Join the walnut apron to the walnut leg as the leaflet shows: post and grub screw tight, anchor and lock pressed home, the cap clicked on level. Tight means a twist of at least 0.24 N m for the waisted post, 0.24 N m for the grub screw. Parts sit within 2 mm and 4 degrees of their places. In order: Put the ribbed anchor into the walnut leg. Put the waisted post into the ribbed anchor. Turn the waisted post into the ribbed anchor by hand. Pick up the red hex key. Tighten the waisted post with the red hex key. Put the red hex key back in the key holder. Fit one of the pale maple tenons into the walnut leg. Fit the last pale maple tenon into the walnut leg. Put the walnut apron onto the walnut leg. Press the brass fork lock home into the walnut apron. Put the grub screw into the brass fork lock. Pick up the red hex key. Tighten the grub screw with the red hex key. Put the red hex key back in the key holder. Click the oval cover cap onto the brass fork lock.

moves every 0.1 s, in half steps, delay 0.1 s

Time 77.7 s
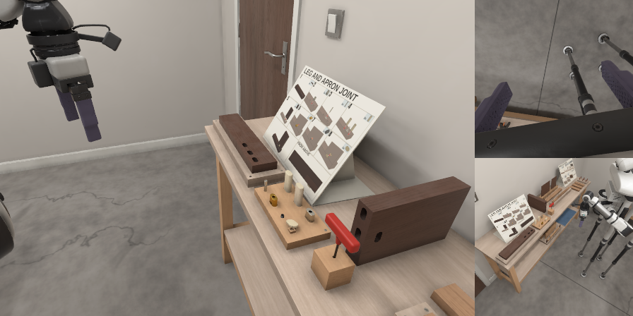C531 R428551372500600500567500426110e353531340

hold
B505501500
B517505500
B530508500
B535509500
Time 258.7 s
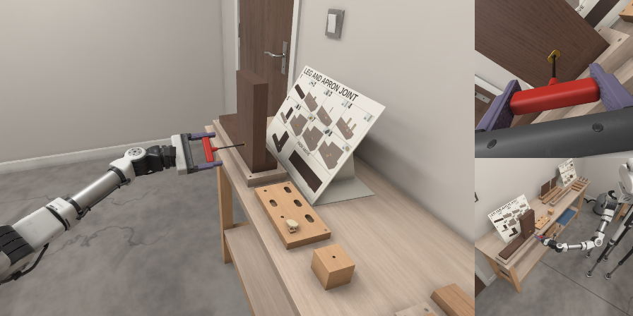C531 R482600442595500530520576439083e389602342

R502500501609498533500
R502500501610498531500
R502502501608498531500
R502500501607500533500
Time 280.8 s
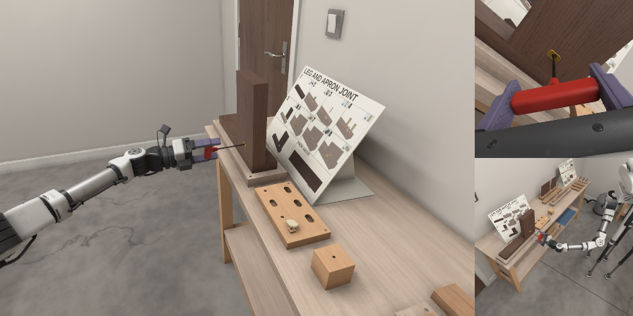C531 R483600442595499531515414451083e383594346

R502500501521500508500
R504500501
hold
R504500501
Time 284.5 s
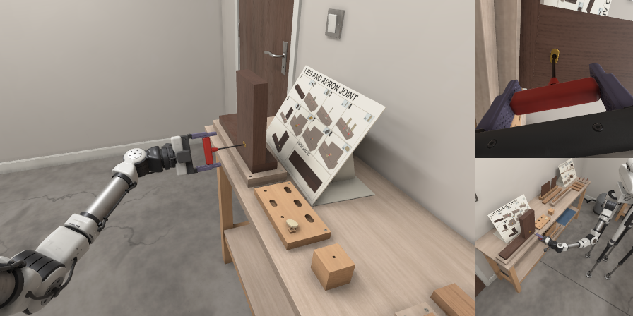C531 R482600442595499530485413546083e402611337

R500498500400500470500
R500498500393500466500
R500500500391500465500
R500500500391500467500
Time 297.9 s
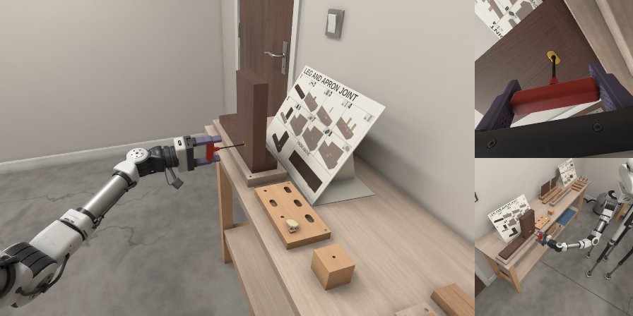C531 R484600442595499531483582555083e399608339

R500502500607500533500
R500502500607500534500
R499502502601500532500
R499502502578500526500
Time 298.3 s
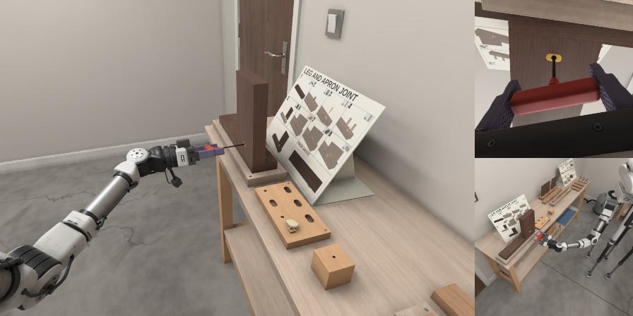C531 R484600442595499531470515594083e401610338

R500502500551500517500
R500500500537498514500
R500502500536498512500
R499502502536500512500
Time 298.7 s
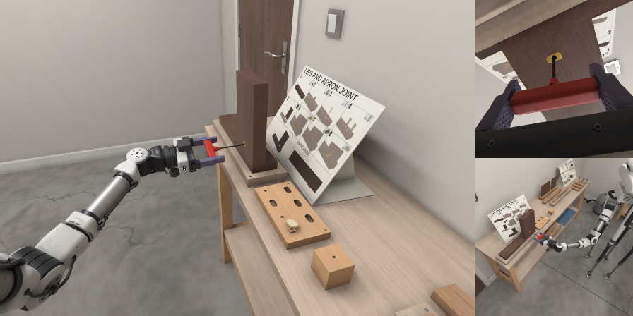C531 R484600442595499531470475592083e402610338

R499502502535500514500
R499500502535500514500
R500502500535498514500
R500502500534498511500
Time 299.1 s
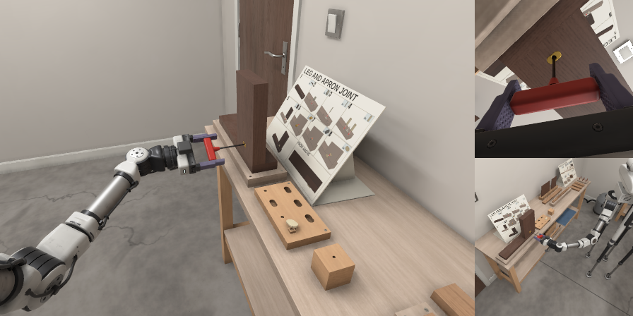C531 R484600442595499530473449582083e403610338

R499502502534500511500
R499500502535500514500
R499500502535500514500
R499500502535498514500
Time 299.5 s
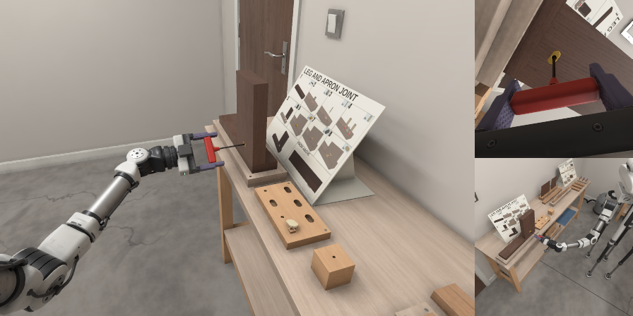C531 R484600442595499530478430568083e403610338

R499502502536500512500
R499502502536498512500
R500502500534498513500
R500500500528498511500
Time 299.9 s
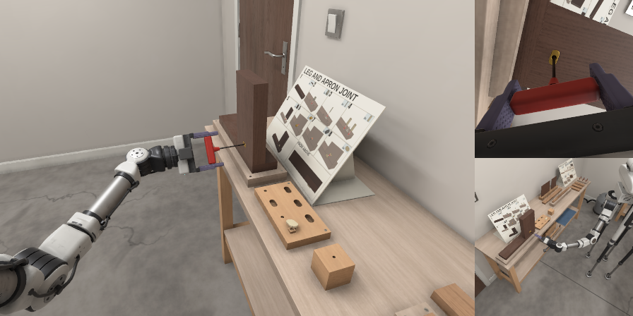C531 R484600442595499530484414548083e404610338

R499502502521500508500
R500500500493500497500
R500500500486498497500
hold
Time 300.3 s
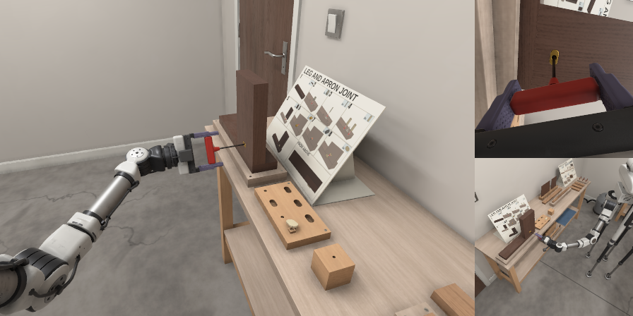C531 R484600442595499530486410542083e404611337

hold
hold
R498500499493500497500
R494500498484500496500
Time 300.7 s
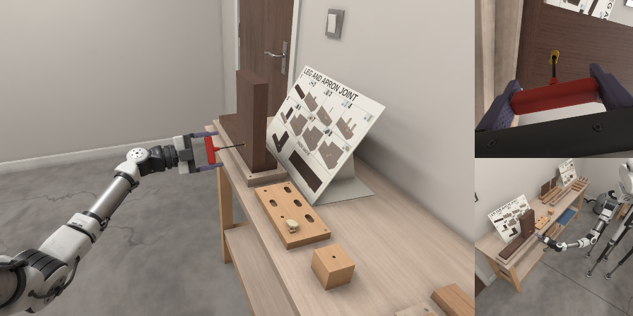C531 R484600442595499531485411543083e404611337

R483498494486500497500
R473496486492500499500
R474490468492502499500
R480482452489504500500
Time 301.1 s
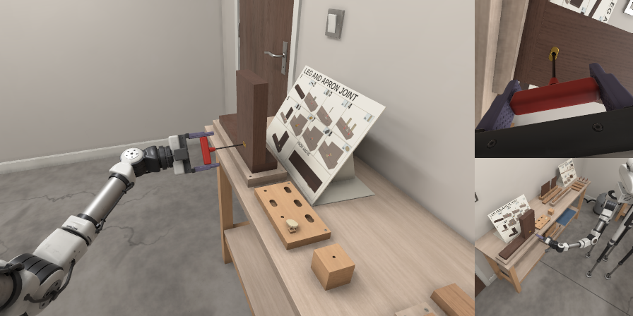C531 R479599439595500530484415551083e401613334

R500474434477510509500
R521472418465518519500
R539468410458522527500
R546468406453522533500
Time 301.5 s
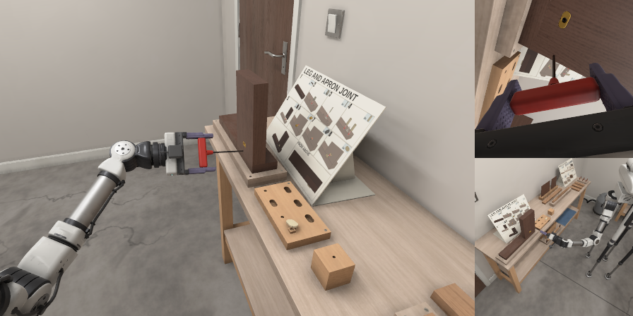C531 R481594425597513522495425566083e398614330

R550468403452522537500
R548470403450520541500
R548468403451516543500
R547466405453514544500
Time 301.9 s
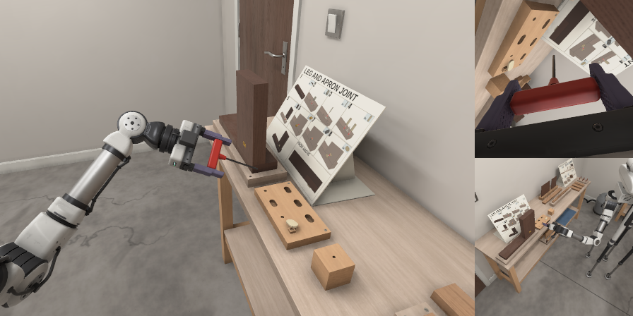C531 R493587403589546495525460588083e394604342

R547468405457508546500
R549470405460504549500
R553474411465496551500
R559480418474490550500
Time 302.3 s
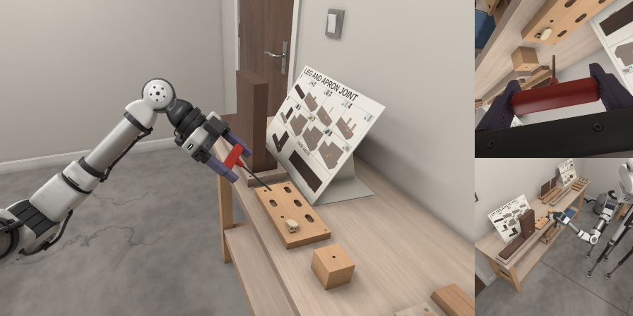C531 R504581384568569477534498594083e400589356

R566488422483482551500
R569492426490478550500
R573496432497472548500
R576498437502468546500
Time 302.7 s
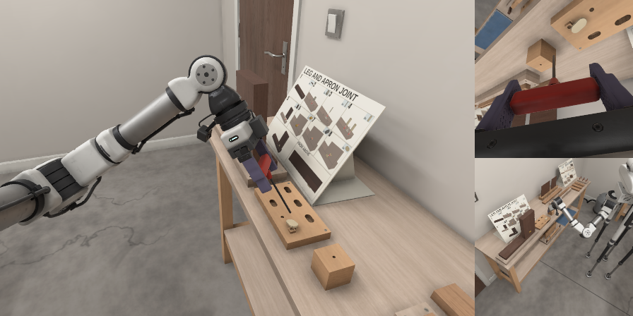C531 R516579370547585477520515597083e411577364

R577498438506466545500e614406520
R577498438511466545500e616390510
R575498439514466542500e619378496
R569498443514466537500e612388481
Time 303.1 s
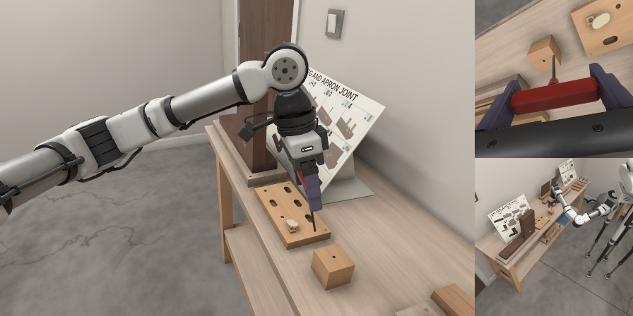C531 R534579355516598492488510599083e440551368

R556502455513472528500e598414473
R541510466511480521500e576450469
R522518481506488511500
R509524493
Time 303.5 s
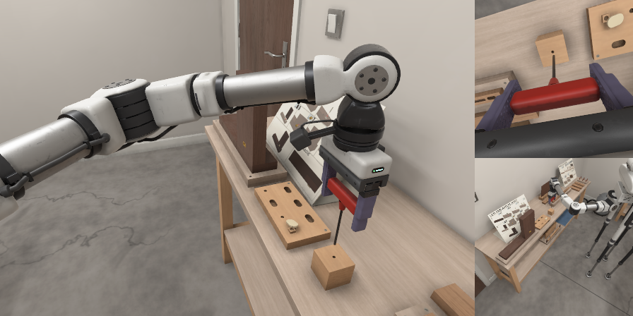C531 R544581348500600501471499596083e457539363

R502516501500498500500
hold
hold
hold
hold
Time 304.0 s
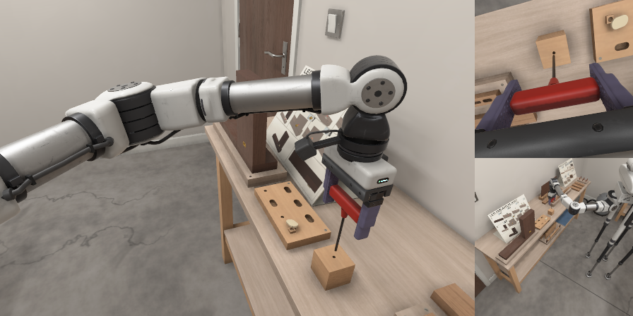C531 R544583348500600501470499595083e457540363

R500502500
R500504500
R500506500
R498508499
R498510499
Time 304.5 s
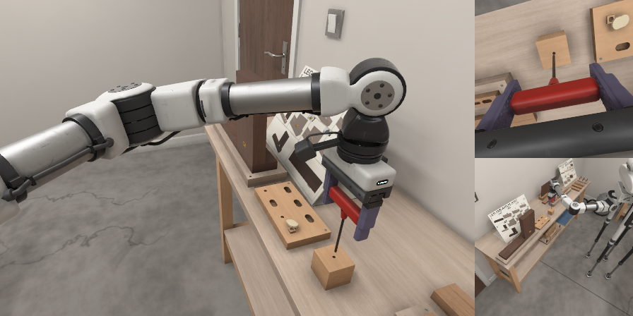C531 R544584348500600501470499596083e457540363

R500510500500502500500
R500510500
R500510500
R500512500
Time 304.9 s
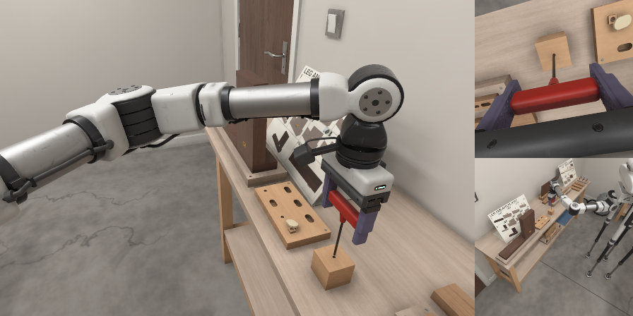C531 R544586348500600501471499596083e456542363

R500512500
R500510500
R498506499
R498506499
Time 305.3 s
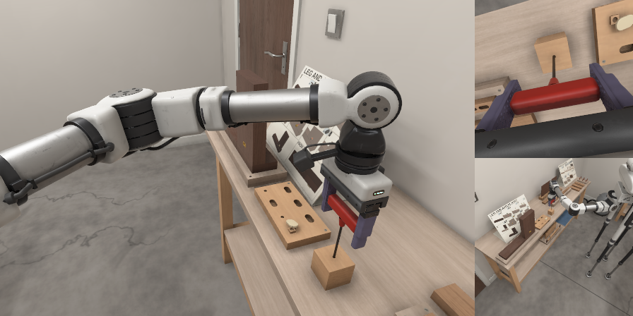C531 R544588348500600501471499596083e456543363

hold
R500504500
hold
R500500500
